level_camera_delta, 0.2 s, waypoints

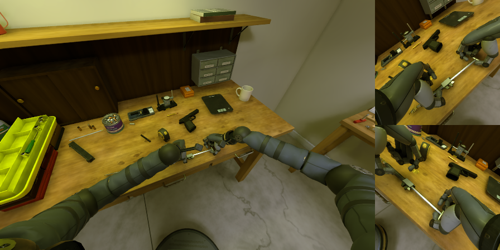R 118 616 402, -20 97 -16, -60 1 80, 10, tips 20 29 106, 17 66 108, 6 44 74, -10 40 66, -21 39 60. L -10 582 354, 24 97 2, 10 0 -100, 18, tips 17 -24 106, 17 -70 108, 6 -43 74, -10 -40 66, -21 -38 59. Head 3 46. Camera 615, 0 72 69, 100 0 0

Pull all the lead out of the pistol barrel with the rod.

R513507504500502501501t495500501i500500500m499500500r499500500l499500500 L512500505500500500501t500500500i500499500m499500499r500500500l500500500
